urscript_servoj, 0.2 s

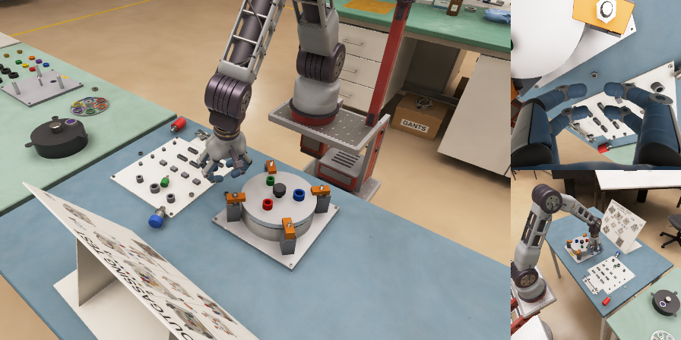R joints -6 28 109 -12 49 42, 770 12 76, -9 -17 -98, 88 -47 0, 21, tips 18 -19 131, 18 18 131, -18 18 130, -18 -18 131. Torso joints 421. Base. Camera 1277 475 665, -62 -45 -64, -60 80 2
servoj([-0.1028, 0.4952, 1.9095, -0.2073, 0.8576, 0.7401])
rq_move(212)
set_thumb([0.018, -0.019, 0.131])
set_index([0.018, 0.018, 0.131])
set_middle([-0.018, 0.018, 0.130])
set_ring([-0.018, -0.018, 0.131])
set_torso([0.421])
set_base([0.000, 0.000, 0.0000])

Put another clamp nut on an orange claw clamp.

servoj([-0.1036, 0.4860, 1.9794, -0.3044, 0.7260, 0.3758])
rq_move(213)
set_thumb([0.018, -0.018, 0.131])
set_middle([-0.018, 0.019, 0.130])
set_ring([-0.018, -0.019, 0.130])
